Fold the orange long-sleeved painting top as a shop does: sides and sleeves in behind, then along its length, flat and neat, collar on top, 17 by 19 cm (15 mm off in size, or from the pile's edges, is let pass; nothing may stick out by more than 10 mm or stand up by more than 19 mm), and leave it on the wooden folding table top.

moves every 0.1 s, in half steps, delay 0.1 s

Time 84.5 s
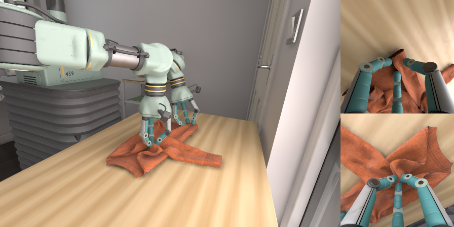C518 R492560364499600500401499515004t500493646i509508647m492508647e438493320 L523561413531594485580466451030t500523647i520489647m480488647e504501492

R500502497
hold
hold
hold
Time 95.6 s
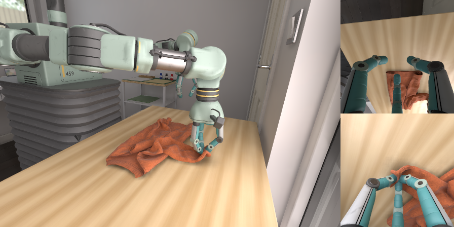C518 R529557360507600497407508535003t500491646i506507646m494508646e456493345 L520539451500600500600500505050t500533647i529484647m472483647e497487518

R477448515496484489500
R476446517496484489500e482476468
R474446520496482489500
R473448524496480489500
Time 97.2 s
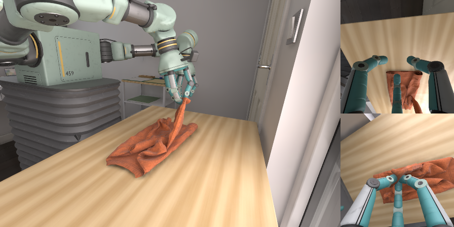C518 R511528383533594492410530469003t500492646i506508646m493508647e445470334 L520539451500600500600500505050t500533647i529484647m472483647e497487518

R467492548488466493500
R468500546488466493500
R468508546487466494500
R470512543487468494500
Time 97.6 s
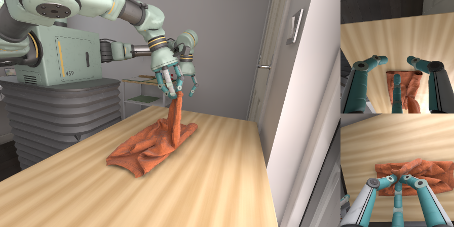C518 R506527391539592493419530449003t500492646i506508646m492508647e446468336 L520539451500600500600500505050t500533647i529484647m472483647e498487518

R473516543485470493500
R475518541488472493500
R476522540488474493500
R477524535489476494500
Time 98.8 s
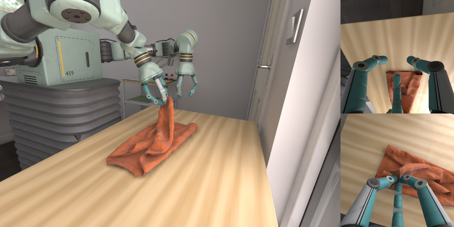C518 R497538408549587494448523418003t500492646i506508646m492508647e451469346 L520539451500600500600500505050t500533647i529484647m472483647e498487518

hold
hold
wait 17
R504500501499498502500
R512506502499498504500
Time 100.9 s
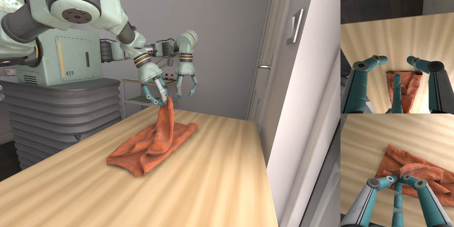C518 R497538408549587494448523418003t500492646i506508646m492508647e451469346 L520539451500600500600500505050t500533647i529484647m472483647e498487518

R517510504499496504500
R523514503499496507500
R525516504499494507500
R529518505500494510500
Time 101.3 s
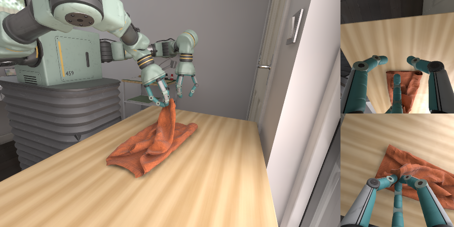C518 R501541409546589494450521416003t500492646i506508646m492508647e453471347 L520539451500600500600500505050t500533647i529484647m472483647e498487518

R530522504498492512500
R533524504498492512500
R532526502497492513500
R532526502497492513500
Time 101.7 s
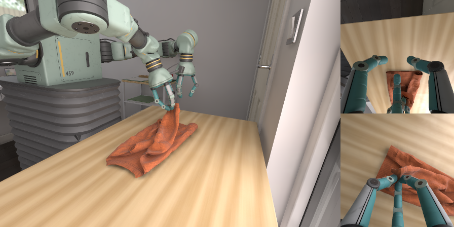C518 R506544409540591495452517414003t500492646i506508646m492508647e455475350 L520539451500600500600500505050t500533647i529484647m472483647e498487518

R532528502500494516500
R530528501501494518500
R528528500504496521500
R526526500504496521500
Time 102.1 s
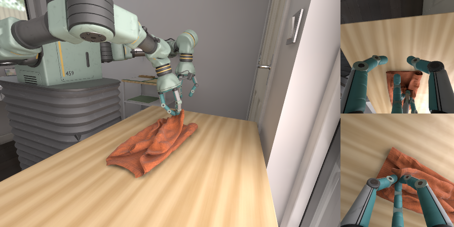C518 R511550410531595496454511412003t500492646i506508646m492508647e458479354 L520539451500600500600500505050t500533647i529484647m472483647e498487518

R524524499502498520500
R521524499501498518500
R518522497501498518500
R514520498502498517500
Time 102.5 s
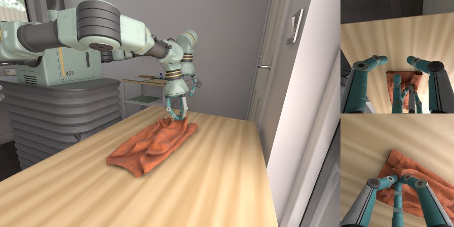C518 R516555410519598497454507412003t500492646i506508646m492508647e460483359 L520539451500600500600500505050t500533647i529484647m472483647e498487518

R511518496503498513500
R507512498501498508500
R504506498501500506500
R500502500
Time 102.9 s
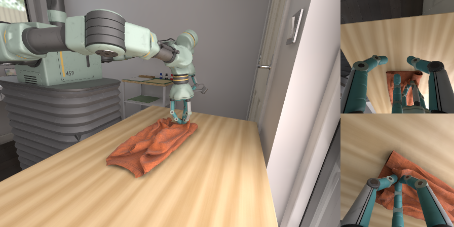C518 R518558410511599499455504411003t500492646i506508646m492508647e461486363 L520539451500600500600500505050t500533647i529484647m472483647e498487518

hold
hold
hold
R497500495502500501500
R495502493500500503500
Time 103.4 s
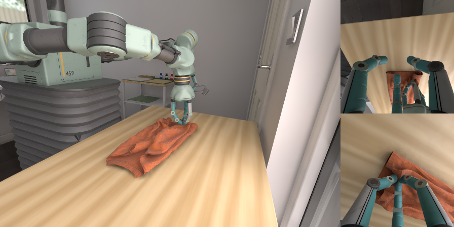C518 R518559410510599499454504411003t500492646i506508646m492508647e461486363 L520539451500600500600500505050t500533647i529484647m472483647e498487518

R495506491501500506500
R495508491501500508500
R496510489501500508500
R495508491501500508500
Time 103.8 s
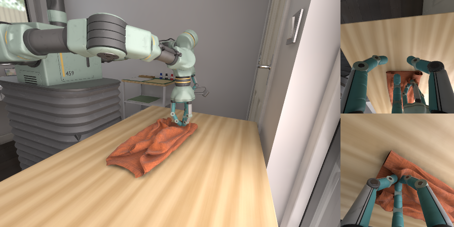C518 R518560408506600499454502411003t500492646i506508646m492508647e461488363 L520539451500600500600500505050t500533647i529484647m472483647e498487518

hold
hold
hold
Rt500494499i507499500m495500499
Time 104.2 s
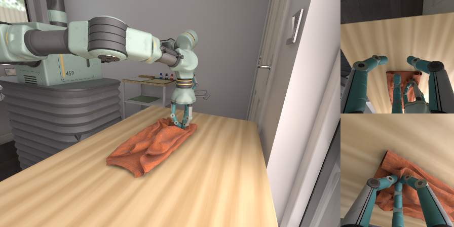C518 R517561408503600500454501411003t500492646i506508646m492508647e462488364 L520539451500600500600500505050t500533647i529484647m472483647e498487518

Rt500490498
Rt500489499
Rt500485501
Rt500482502
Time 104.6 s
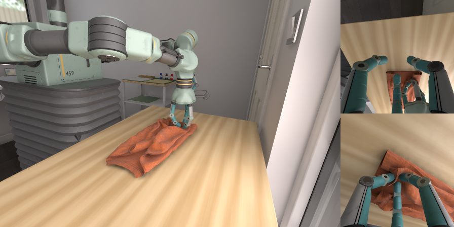C518 R517561408503600500454501411017t500480645i513507646m487508646e462488364 L520539451500600500600500505050t500533647i529484647m472483647e498487518

Rt500481501
Rt500487501
hold
hold
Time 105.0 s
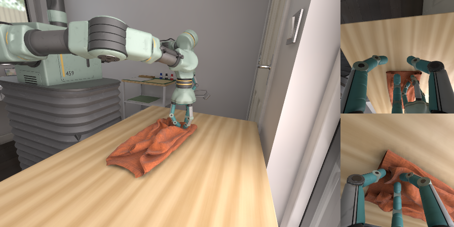C518 R517561408503600500454501411030t500461647i513507646m487508646e462488364 L520539451500600500600500505050t500533647i529484647m472483647e498487518

hold
R497480497t500506500i516509500m484509500
R497462497
R497446497
R495442496500502500500
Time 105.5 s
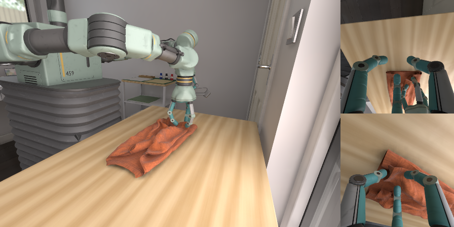C518 R517557407504600499454501411047t500466647i527515647m473516646e461485363 L520539451500600500600500505050t500533647i529484647m472483647e498487518

R493444492500510500500
R493448484502518501500
R490452474502526501500
R486452463502532501500
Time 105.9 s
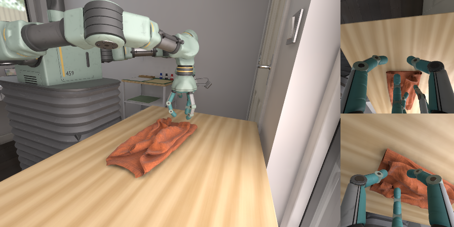C518 R517548405503600500447501415050t500467647i529516647m471517646e460480361 L520539451500600500600500505050t500533647i529484647m472483647e498487518

R481452451500534503500
R477452440500536503500
R472456426500538503500
R470460416502540501500
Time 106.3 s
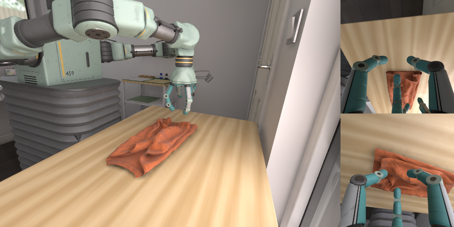C518 R513540396502600499430501429050t500467647i529516647m471517646e456474353 L520539451500600500600500505050t500533647i529484647m472483647e498487518

R466466408502540501500
R464470404502540501500
R461476405500542503500
R459484408500542503500
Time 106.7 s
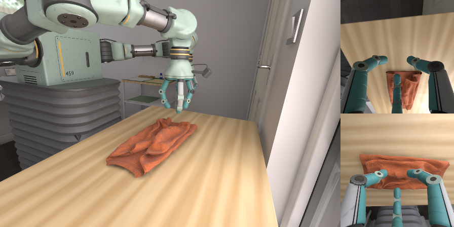C518 R508535380501600500415501448050t500467647i529516647m471517646e449471340 L520539451500600500600500505050t500533647i529484647m472483647e498487518

R459492410500538503500e457506432
R458496412500532500500
R457498414500528500500
R457498414500528500500
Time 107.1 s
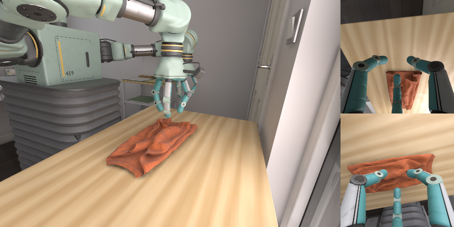C518 R501534365500600500406500467050t500467647i529516647m471517646e440471328 L520539451500600500600500505050t500533647i529484647m472483647e497487518

R457496414499528502500
R457498414499528502500
R457498416500526500500
R458498418500524500500
